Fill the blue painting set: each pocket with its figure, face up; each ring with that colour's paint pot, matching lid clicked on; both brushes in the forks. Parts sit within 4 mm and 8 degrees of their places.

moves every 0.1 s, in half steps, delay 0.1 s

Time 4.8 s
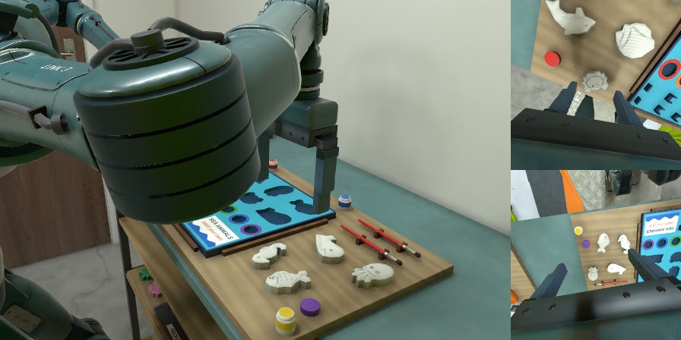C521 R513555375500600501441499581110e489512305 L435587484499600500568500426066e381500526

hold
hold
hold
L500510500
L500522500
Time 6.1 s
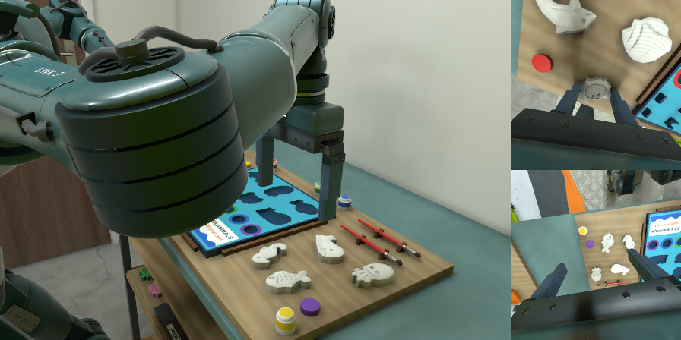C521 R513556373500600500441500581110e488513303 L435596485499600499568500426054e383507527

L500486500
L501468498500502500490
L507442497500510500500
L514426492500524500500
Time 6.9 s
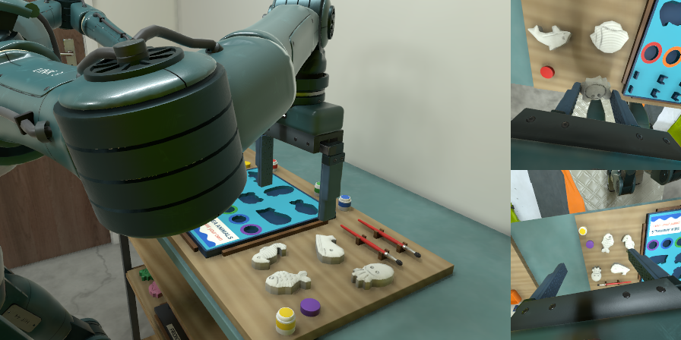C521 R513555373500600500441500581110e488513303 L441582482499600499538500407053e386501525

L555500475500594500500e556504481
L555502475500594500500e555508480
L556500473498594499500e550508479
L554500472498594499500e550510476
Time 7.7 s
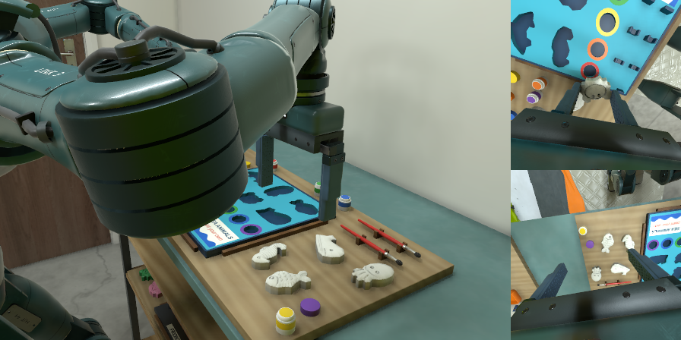C521 R514556373500600500441500581110e488513303 L464582471499600500417499445053e409503515

L556500473498596499500e542514470
L553500474498596499500e540514469
L553500474500594500500e540514466
L553500474501594498500e543516461
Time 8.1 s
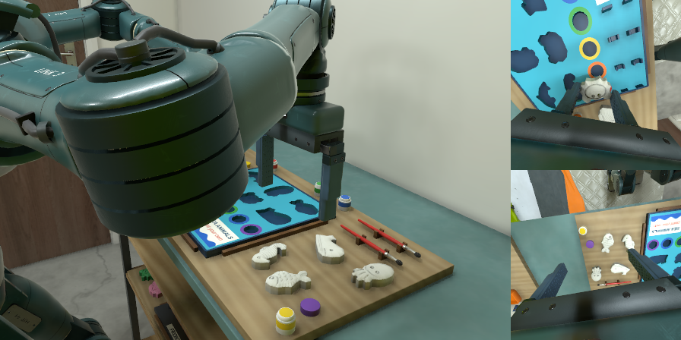C521 R514555373500600500441500581110e488513303 L476582465498600499401499511053e418507509

L556500473501594498500e537518462
L556500473498596499500e537516459
L555500475498594499500e535518458
L553502474500592500500e537518452
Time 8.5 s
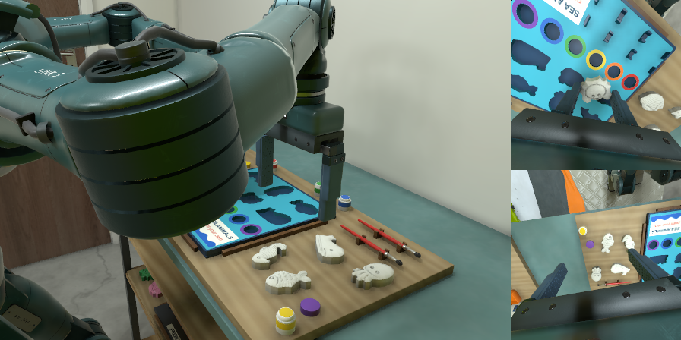C521 R513556373500600500441500581110e488513303 L487582460499600500430499571053e427510500

L547520477501584498500e532526456
L538538481501570498500e527530460
L523542489498542499500
L509536496498516499500
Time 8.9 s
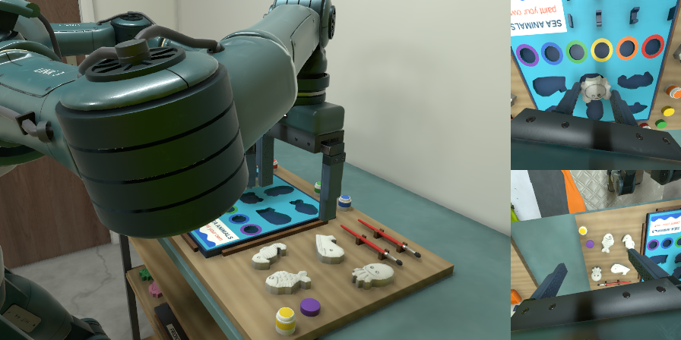C521 R514555373500600500441500581110e488513303 L497586455499600500482500598053e433516491

L502520501
hold
L500500500
hold
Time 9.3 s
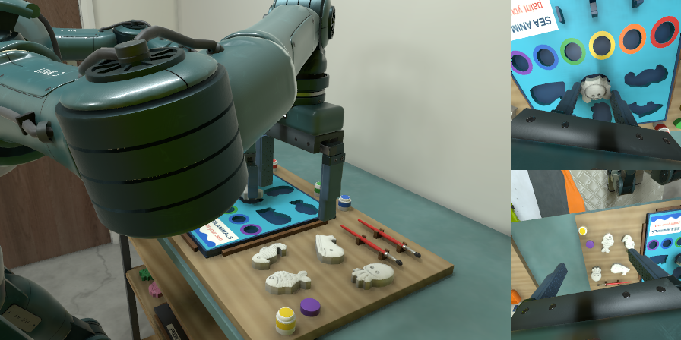C521 R514556373500600500441500581110e488513303 L498591454499600499489501599053e434519489

hold
hold
hold
L498500499
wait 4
L503504499500502500500
L503508499
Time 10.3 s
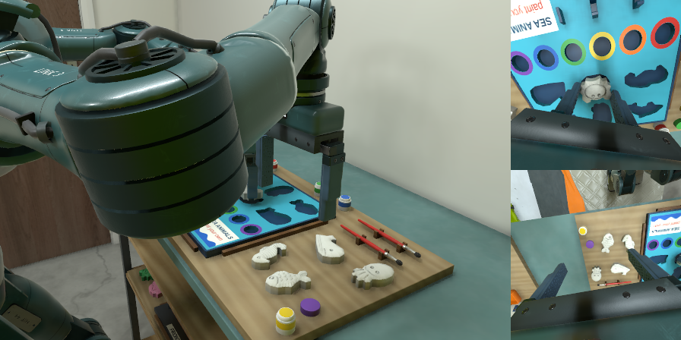C521 R514556373500600500441500581110e488513303 L498591454499600499489501599053e434519490

L501510498
L500510500
L500510500
L500510500
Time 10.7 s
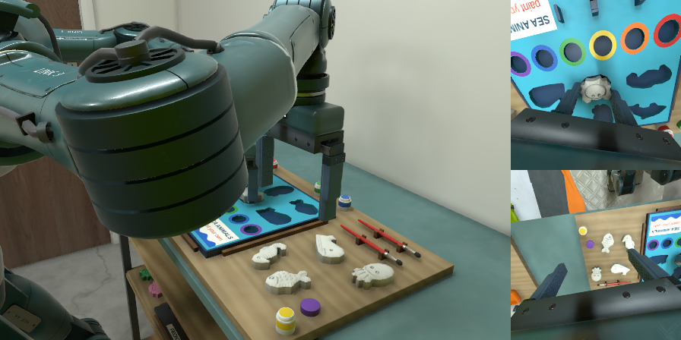C521 R514556373500600500441500581110e488513303 L498593454499600499490501599053e434520489

L500508500
L500506500
hold
hold
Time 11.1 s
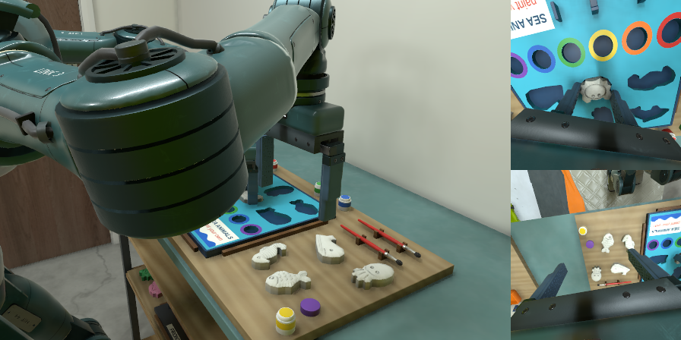C521 R514556373500600500441500581110e488513303 L498595454499600499490501599053e434521489

L500500500500500500510
L500500500500500500508
hold
hold
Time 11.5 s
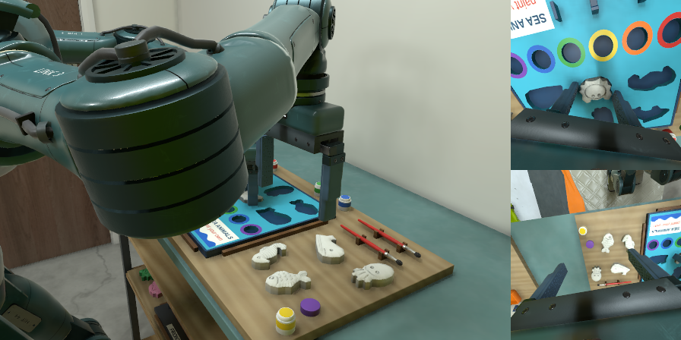C521 R514556373500600500441500581110e488513303 L498595454499600499490501599061e434521489

L500498500
L500486500
L499468502500498500500
L490444513501486498500
L475434525500468500482e477454537
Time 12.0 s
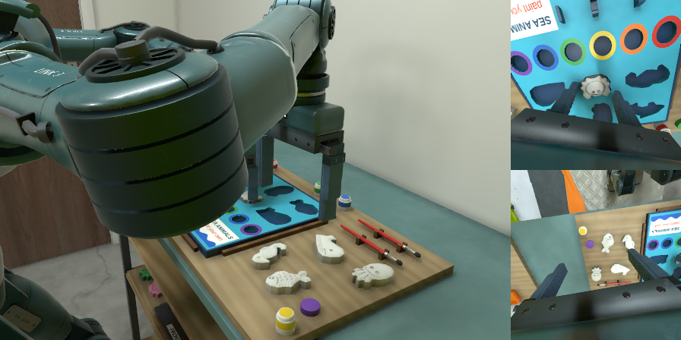C521 R514556373500600500441500581110e488513303 L498590454499600499488500599061e434519489

L456450546500440500500e460456558
L437478565500418500500e448468569
L429496574499408502500e436476573
L429502574499404502500
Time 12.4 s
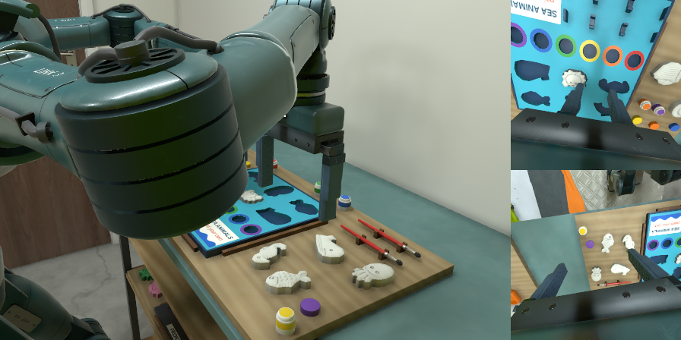C521 R513556373500600500441500581110e488513303 L488582465500600500445500583043e426511501

L429502574499404502500
L429502574500404500500
L429500574500406500500e424486552
L429500574499404502500e423484545
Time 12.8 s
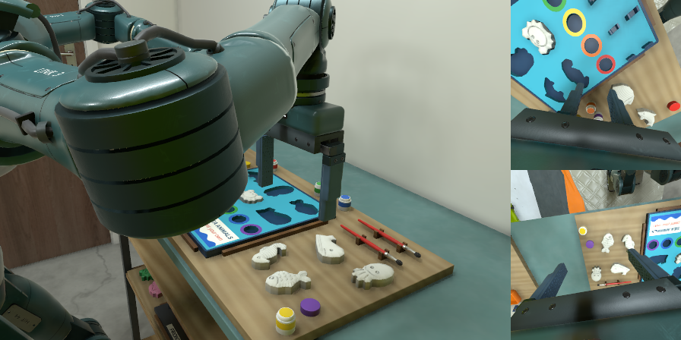C521 R514556373500600500441500581110e488513303 L473582480500600500404501528043e411508515

L430500572499404502500e422488539
L430500572499404502500e417494536
L428500571502406501500e416496530
L430500572502408501500e417494524
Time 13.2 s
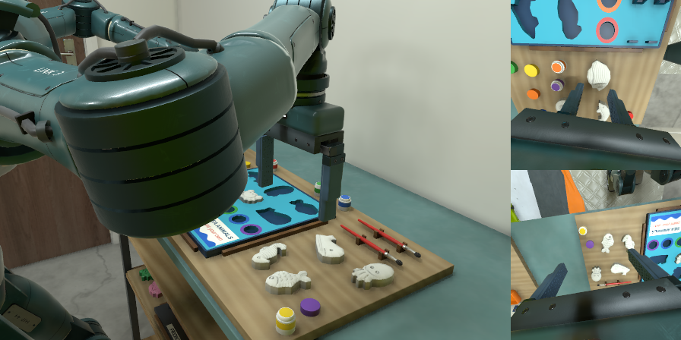C521 R513556373500600500441500581110e488513303 L458582496500600499408500460043e394506523

L435506568499412502500
L443512559499422502500
L462522540500450500500
L482528517500478500500
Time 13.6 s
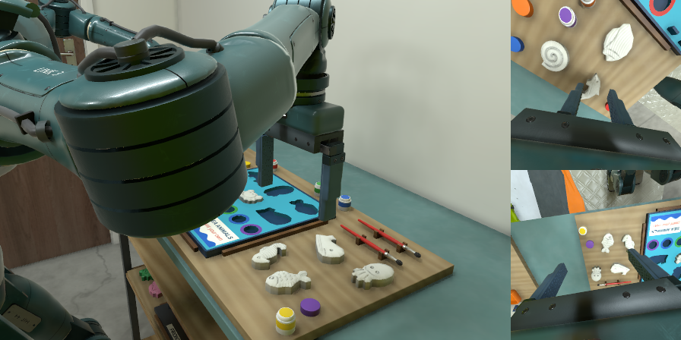C521 R513556373500600500441500581110e488513303 L445584509500600499447499415043e377506528

L495520504
hold
hold
L500510500
L500522500
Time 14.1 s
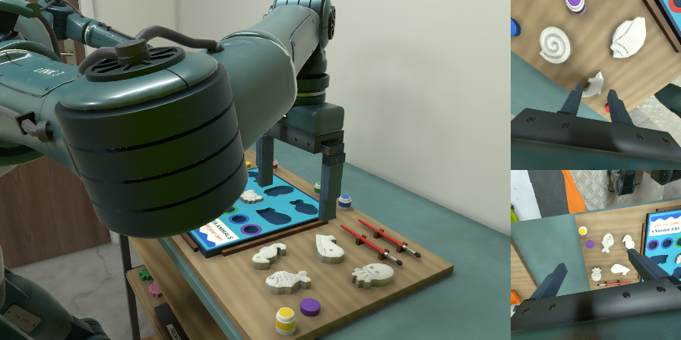C521 R513556373500600500441500581110e488513303 L444587510500600499451499413043e375508528

L500536500
L502542501
L500536500
L500522500502500501481e510504499
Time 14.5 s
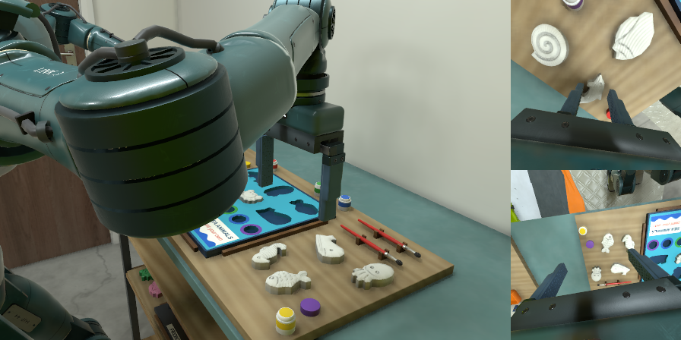C521 R513556373500600500441500581110e488513303 L444593510500600499450499413043e377511528

L500510500e508496498
L500502500500500500500
hold
L500498500
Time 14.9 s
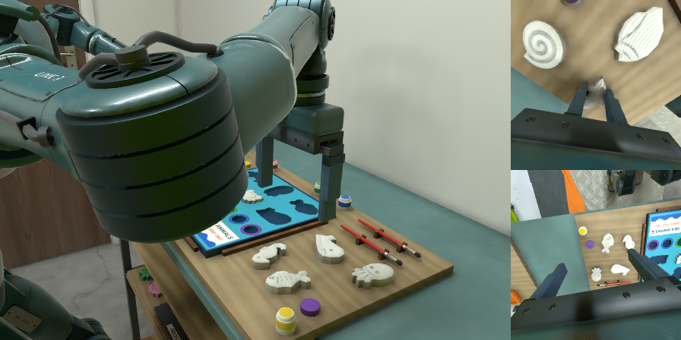C521 R513556373500600500441500581110e488514303 L444596510499600500450499413031e378512528

L500486500500500500492
L503466499500498500500
L509438496500488500500
L520424491500472500500
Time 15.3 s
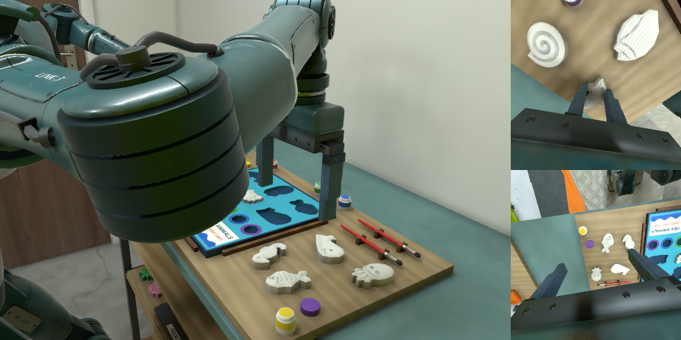C521 R514556373500600500441500581110e488514304 L444593510500600500451499413031e377510528

L538444484500442500500e533472492
L557476476500418500500e559482487
L566496473500406500500e572492483
L567502471500402500500e572496478
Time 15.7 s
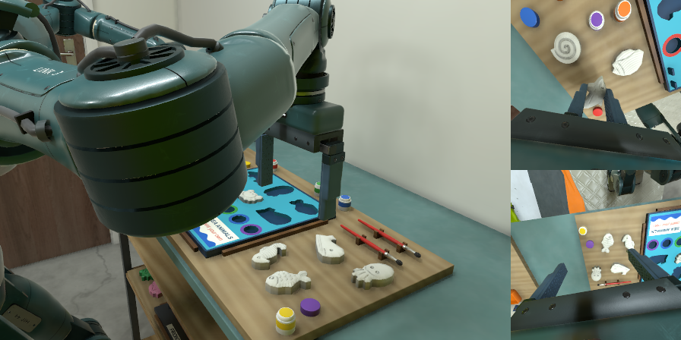C521 R513555373500600500441500581110e488513303 L452582507500600500487500401031e383505527

L567500471500402500500
L565498470500402500500
L567498471501402498500
L566500473501402498500e562498468
